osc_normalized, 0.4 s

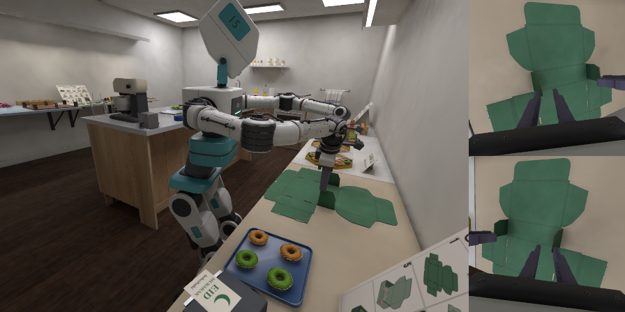R 544 -135 912, 9 30 -95, -24 -92 -31, 32. L 593 48 912, -7 -30 -95, -25 -92 31, 32. Base. Camera 374 -955 1290, -22 91 -34, 97 25 4

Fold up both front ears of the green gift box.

[-0.338, -0.076, -0.022, -0.111, 0.035, -0.003, 0.50, -0.260, 0.242, -0.029, 0.120, -0.042, 0.005, 0.51, 0.000, 0.000, 0.000]
